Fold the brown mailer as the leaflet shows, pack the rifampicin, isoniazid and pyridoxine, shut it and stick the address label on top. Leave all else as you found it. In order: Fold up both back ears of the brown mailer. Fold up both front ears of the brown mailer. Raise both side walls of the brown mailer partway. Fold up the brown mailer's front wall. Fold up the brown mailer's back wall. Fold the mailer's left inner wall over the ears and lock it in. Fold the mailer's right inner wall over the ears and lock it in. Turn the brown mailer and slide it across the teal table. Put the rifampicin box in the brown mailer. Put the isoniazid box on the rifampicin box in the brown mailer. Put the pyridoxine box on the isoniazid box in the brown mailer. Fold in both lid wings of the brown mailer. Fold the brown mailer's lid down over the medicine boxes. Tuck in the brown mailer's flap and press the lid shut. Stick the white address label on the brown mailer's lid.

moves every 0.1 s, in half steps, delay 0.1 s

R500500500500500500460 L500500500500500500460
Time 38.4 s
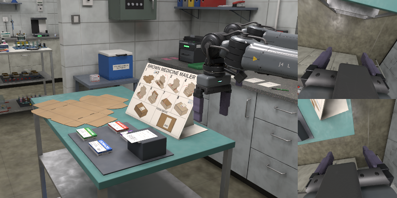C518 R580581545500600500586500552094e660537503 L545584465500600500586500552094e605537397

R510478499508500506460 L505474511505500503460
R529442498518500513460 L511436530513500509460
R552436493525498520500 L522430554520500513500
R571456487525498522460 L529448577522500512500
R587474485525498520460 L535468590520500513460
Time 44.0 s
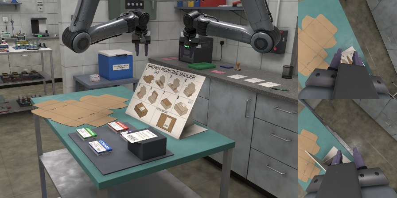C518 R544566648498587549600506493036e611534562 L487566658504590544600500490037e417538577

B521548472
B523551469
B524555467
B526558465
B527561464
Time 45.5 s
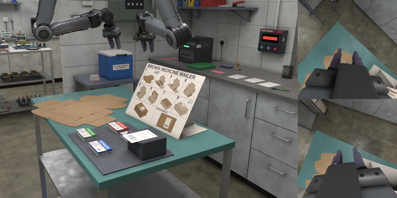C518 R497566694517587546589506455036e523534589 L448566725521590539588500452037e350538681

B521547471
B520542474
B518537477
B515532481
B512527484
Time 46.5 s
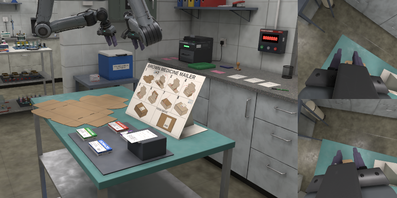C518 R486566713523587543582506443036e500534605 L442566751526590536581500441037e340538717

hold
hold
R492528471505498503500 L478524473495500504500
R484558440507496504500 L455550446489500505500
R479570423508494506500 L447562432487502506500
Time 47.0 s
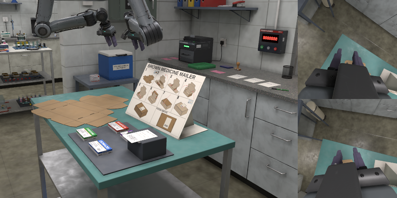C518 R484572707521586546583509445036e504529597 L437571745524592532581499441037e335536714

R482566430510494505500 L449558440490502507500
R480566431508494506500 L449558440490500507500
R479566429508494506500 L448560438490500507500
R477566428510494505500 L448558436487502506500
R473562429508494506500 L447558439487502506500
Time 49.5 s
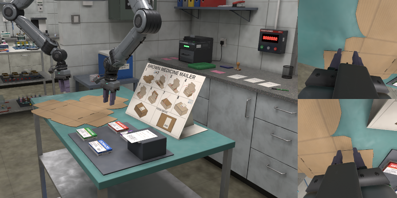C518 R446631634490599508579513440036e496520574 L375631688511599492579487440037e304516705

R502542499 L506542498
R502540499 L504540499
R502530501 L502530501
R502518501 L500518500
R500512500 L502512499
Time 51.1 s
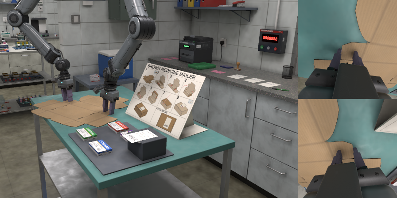C518 R445643635491599507579512440037e491526579 L378643686510599493579488440038e311523701

R493492506 L505492494
R493486504 L505486494
R493484504 L505484494
R493484506 L507486494
R493486506 L507486494
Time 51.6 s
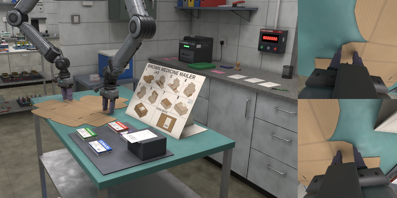C518 R445640635490599507579512440037e492525578 L379640686510599493579488440038e309522701

R492486507 L508486493
R492486507 L508486493
R490486507 L508486491e498496507
R490486507 L508486491
L508492493
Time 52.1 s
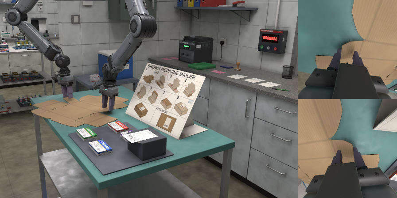C518 R444637636491599507579512440037e492524577 L379637686510599493579488440038e308520703

hold
R495506504 L505506496
R498512501 L501514498
R498516501 L502516499
R498518501 L502518499
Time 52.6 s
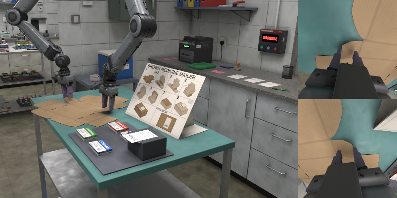C518 R445638636490599507579512440037e492525577 L379638686510599493579488440038e309521702

R498516501 L502516499
R498512501 L500514500
R498508501
L501502498
R501500498 L496500501
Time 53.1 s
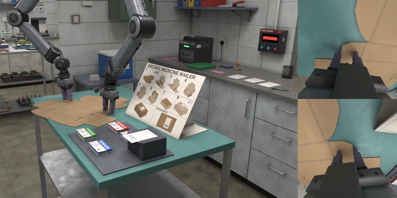C518 R445642635490599508579513440036e491525578 L378641686510599492579487440037e310522702

R507500494 L493500504
R507504494 L493504504
R503506497 L497508503
R500504500
hold
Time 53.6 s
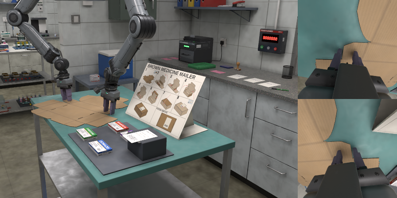C518 R446642634489599508579513440036e491525578 L377642687511599492579487440037e310522702

hold
hold
R495500504 L505500494501500502500
R490500507 L510500491500500500500
R493498506507500508500 L509498495493500490500
R497494503514500521500 L502494499484500480500
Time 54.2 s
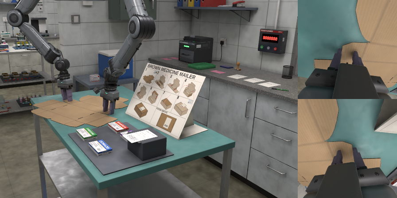C518 R445642635487599510578516440037e491525578 L378642686513599490578484440037e310522702

R499490502520500525500 L501490498480500475500
R498488501520500525500 L501488498480500475500
R498486501517500524500 L503486497483500478500
R497486503514500519500e525488499 L503486497486500481500
R492488507509500510500 L508488493492500488500
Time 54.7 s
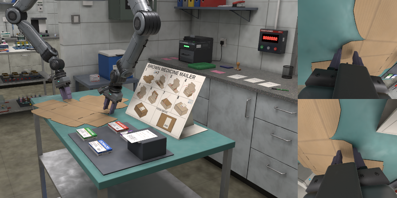C518 R445640635468592524573540444037e498520575 L378639686532592476573460445038e306518707

R485488513 L514488490
R479476514500500500500 L520476484500502500500
R478464517498500499500 L522466483501502502500
R475462520 L525462480501500502500
R471466523 L529466479
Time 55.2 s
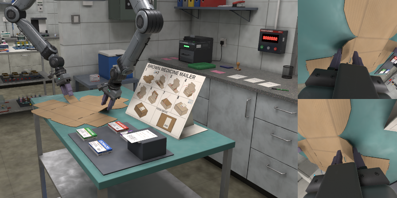C518 R440632639466590526572543445036e499519574 L383632682534590474572457445037e304516707

R466474527 L534474475
R465480529 L538480472
R461488530 L539488470
R461498530 L539498470
R460508528 L540508472
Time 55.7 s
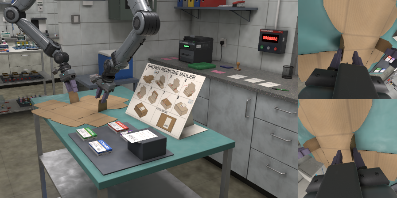C518 R430627647466591526572543445036e493523576 L393627675534591474572458445037e307519702

R462516528 L538516472
R466526527 L534526473e532528482
R471532523 L529534477
R478540517 L524540483
R483540513 L517540487
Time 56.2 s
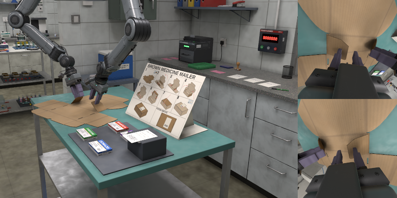C518 R421635654466591526572543445036e484530582 L402635668534591474572457445037e316527696

R492526507 L508526493
R498506501 L502506499
R505484494 L493484504
R512468490 L486468510
R518464484e532480480 L481462514
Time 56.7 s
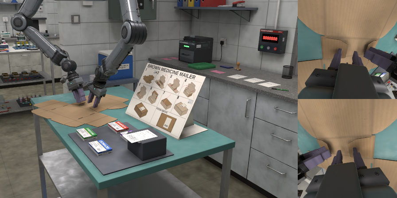C518 R421636654466590526572543445036e484530582 L402636668534591474572457445036e315527696

R524466483 L478466517
R528470481 L475472520
R527472479 L473472521
R522456481 L478456517
R515442481499500498500 L478442509501500502500
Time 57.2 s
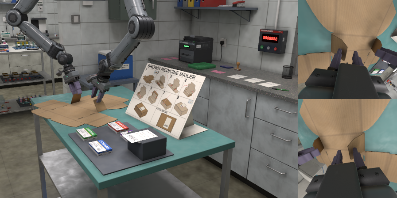C518 R428626649466591526572542445036e493523576 L396626673534591474572458445037e307519701

R506460450496500495500 L450460494504500505500
R499488417493500492500 L419488478507500508500
R493500398491500490500 L404500465510500512500
R493502398492500488500 L405502467510500512500
R492508402492500488500 L408508464510500512500
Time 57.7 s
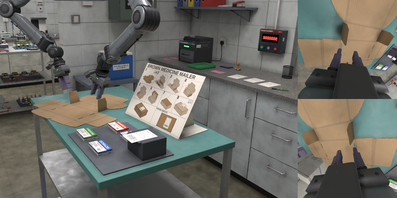C518 R428620627473594520575533443036e494513566 L375620668526594480575467443037e297507701

R484516403490500488500e481486478 L409516460510500512500e484476482
R475528409490500486500e467500487 L419528451510500512500e493492471
R467540416492500488500 L428538448510500512500
R462546419492500488500 L433544441510500512500
R463550423490500488500 L438550443508500512500
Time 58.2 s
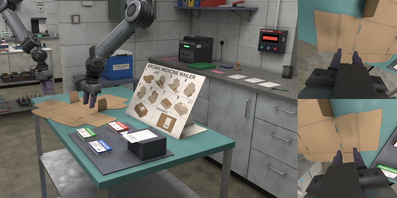C518 R422627605483598513578521441036e484513562 L355627656516598487578479440037e296505692

R468562441493500492500 L449562454507500508500
R478568461496500493500 L466570470506500507500
R492544481 L485546486
R498514494 L497514497
R502502499498500501500
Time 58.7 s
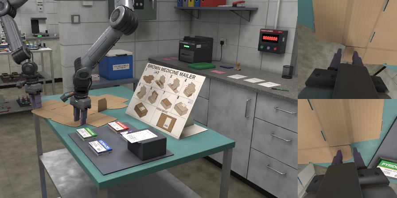C518 R416641593490599509579513440036e473518564 L345641647510599492579487440037e301511682

hold
hold
R498508501 L503508497
R496516501 L507516494
R495512506 L510512493
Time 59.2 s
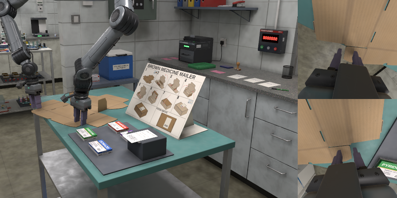C518 R416642593489599508579513440036e472519565 L346642646510599492579487440037e303513682

R492502507 L510504493
R488502510 L510500493
R486502510 L508500493
L505500496
hold
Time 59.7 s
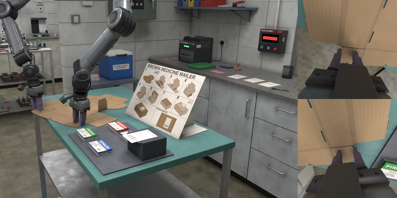C518 R414643594490599507579512440037e470520565 L348643645510599493579488439038e304514680

R492496507 L503494497
R492492507 L503490497
R493486504 L505486496
R493484504 L507484494
R493484504 L508484493
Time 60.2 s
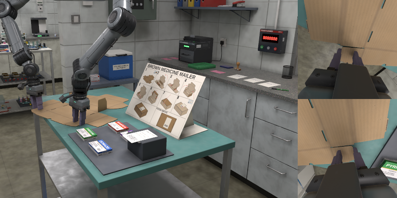C518 R414641594490599507579512440037e471519565 L347641645509599493579488440038e303512680

R493486506 L508486493
R492486507 L508486493
R492486507e506500500 L508486491
R490486507 L508486491
R490486507 L508488493
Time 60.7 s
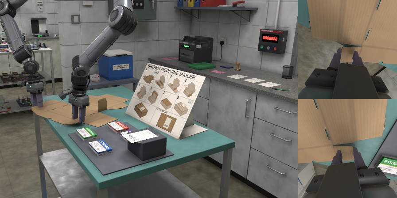C518 R413637595490599507579512440037e472518564 L348637645509599493579488440038e301510680

L508492493
hold
R497506503 L503506497
R499514502 L501514498
R499518502 L501518498
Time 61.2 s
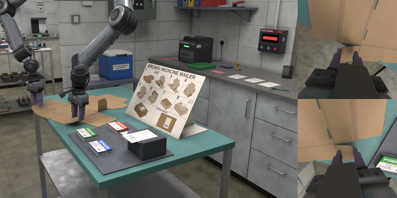C518 R413637595490599507579512440037e472518564 L348637645509599493579488439038e301511680

R499518502 L501516498
R498516501 L502516499
R498514501 L500514500
R499508502 L501508498
R499502502 L501502498
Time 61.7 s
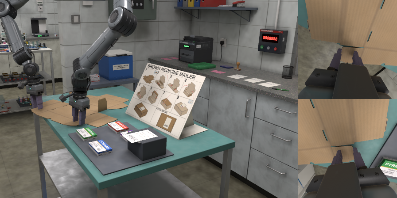C518 R414642594490599507579513440037e471520565 L347641645510599493579488439037e303512680

R503500497 L498500501
R507500494 L493500506
R507504494 L493504506
R502506499 L497508503
hold
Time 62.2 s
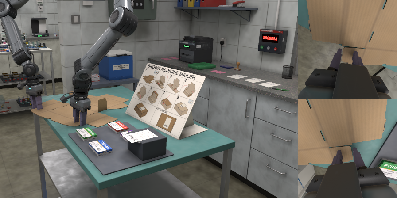C518 R415642593489599508579513440036e472519565 L346642646510599492579487440037e303513681

R500502500 L500502500
hold
hold
R495500504 L505500496
R492500509 L510500491
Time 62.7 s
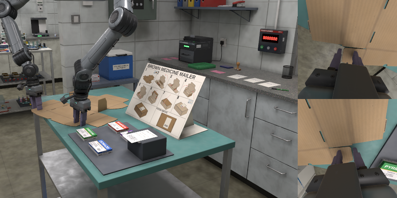C518 R414643594489599508579513440036e472520565 L347643645510599492579487440037e303513680

R493496506507498508500 L507496494493498490500e495500518
R499492502516498520500 L503492497484500480500
R499490502520500525500 L502490499480500475500
R499488502520500525500 L501488498480500475500
R496486501517500524500 L501486498483500478500
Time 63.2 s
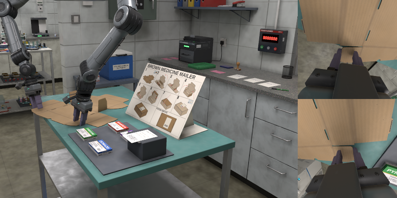C518 R414641594473594520575534444037e479517564 L347641645527594480575466443037e300511689

R497488503514500519500 L503488497486500481500
R493490506507500510500 L508490493490500488500
R486488510 L514488490497500497500
R479476514500500500500 L521476486
R475464516499500498500e503494495 L522464483502500501500
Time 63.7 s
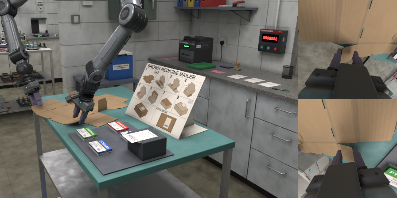C518 R412636596465590526572543446036e482515563 L350636643535590474572456446037e298509691

R472462519 L525462480
R471466523 L529466477
R468472526 L534474475
R462480528 L536480473
R461490530 L540488472
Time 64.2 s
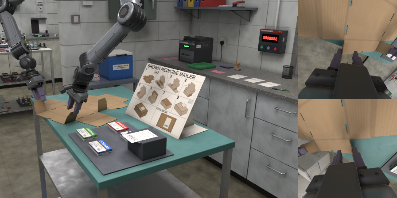C518 R404628602466590526572543446036e480515562 L358628637534590474572457445037e297507688

R459498531 L539498470
R461508530 L541508469
R464516527 L538516472
R468526526 L533526476
R471534523 L529532479
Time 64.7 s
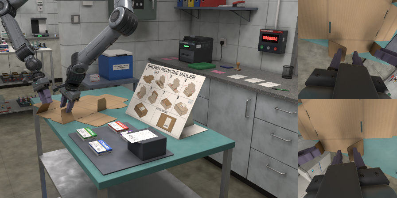C518 R393631610466590526572543446036e470520566 L368631629534591475572458445037e303513680

R477540519 L524540483
R483540513 L519540486
R492526507 L510526493
R498506501 L502506499
R505484494 L493484504
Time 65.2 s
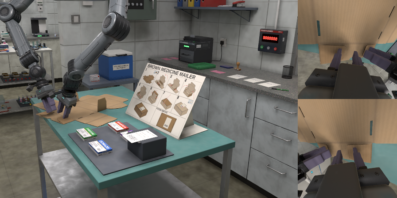C518 R389638613466590526572543446036e464525570 L372638626534591475572458445036e310518676

R512468490e527486484 L486468510
R518462484 L479464514
R524466483 L478466517e471478527
R525472480 L474470518
R527472479 L471472521
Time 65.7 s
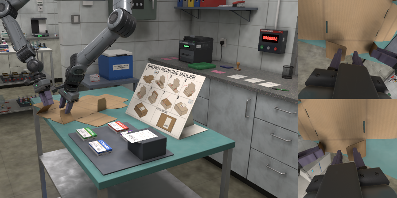C518 R395629609466590526572543446036e472519565 L366628630534591474572458445037e302512682

R524456483 L477458519
R525442484 L480444518501500502500
R548460480497500497500 L468460541504500505500
R578488473493500492500 L453486568506500507500
R592502473493500492500 L446500580506500507500
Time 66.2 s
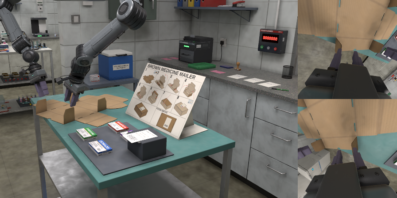C518 R407619603469592523574539445036e484510559 L358619640531592477573461444037e294502691

R591502469493500492500 L444502581507500508500
R593502469495500491500e561468501 L446502578507500508500e489476570
R592502471493500492500e558470506 L446504580507500508500e495482576
R592514481493500490500e546478507 L456514586507500510500e498488559
R587530491490500486500e532492509 L468528582510500514500e504498534
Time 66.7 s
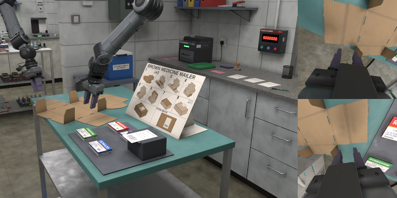C518 R432621596477596518576529443036e499502560 L344621663523596483576471442037e291496709

R578548509489500484500 L488548574511500516500
R566564525489502484500 L506564569513500515500
R545578524490500486500 L513576550510500514500
R526578517491500492500 L509578531507500510500
R513548509 L504550515
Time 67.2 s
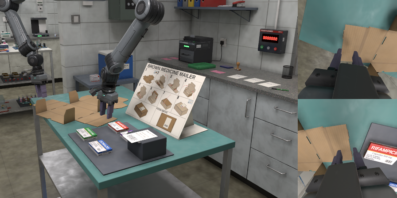C518 R448639600489599508579514440036e497511565 L344639679511599492579487440037e297507706

R505516503499500498500 L501516504
hold
hold
L502500499
hold
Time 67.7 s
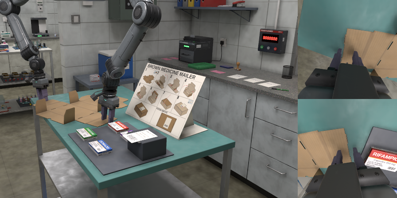C518 R448641600490599508579513440036e496512566 L344641679510599492579487440037e298508706

R497504503 L499504502
R492512509 L499512502
R489514512 L501514502
R488508510 L505508496
R488502508 L508502493
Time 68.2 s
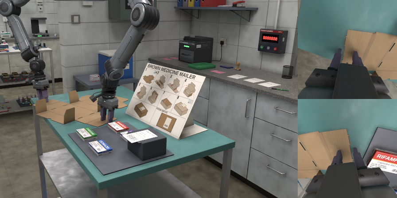C518 R447643602490599507579512440037e494514567 L344643680510599493579488440037e299510705

R486502508 L512502490
R488502508 L510502491
R493502504
R495498504 L505498496
R495494504 L505494496
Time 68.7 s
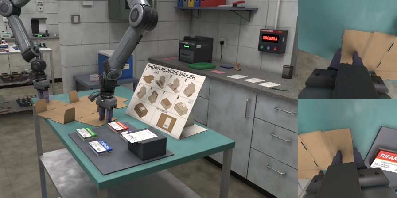C518 R445642603490599507579512440037e493515567 L346643679510599493579488440038e299510704

R495488504 L505488496
R495484504 L505484494
R495484504 L505484494
R493486504 L505486494
R493486504 L507486496
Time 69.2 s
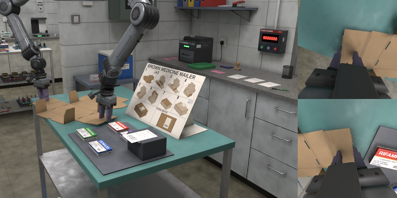C518 R445639603490599508579512440037e494513566 L346639678510599493579488440038e298508705

R491484505 L507486494
R492484507 L508486493
R490486507 L508486491
R489490505 L508488493
R491494505
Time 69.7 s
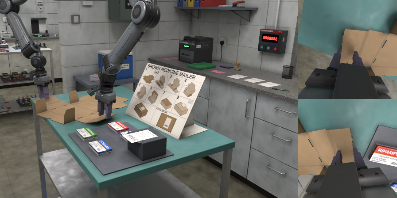C518 R444636604491599507579512440037e495512565 L346636678509599493579488440038e296506706

R494502502 L505502496
R498510501 L503510497
R498516501 L501516498
R498518501 L499518498
R498518501 L499518498
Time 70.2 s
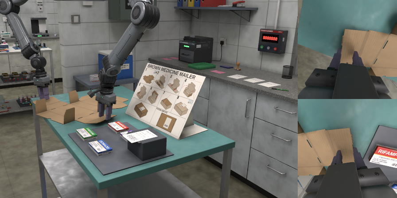C518 R445639603490599508579512440037e494513565 L346639678510599493579488440038e297508705

R500516500 L498518501
R500512500 L500512500
R500506500
R502502499 L498500501
R507500496e511498503 L493500504
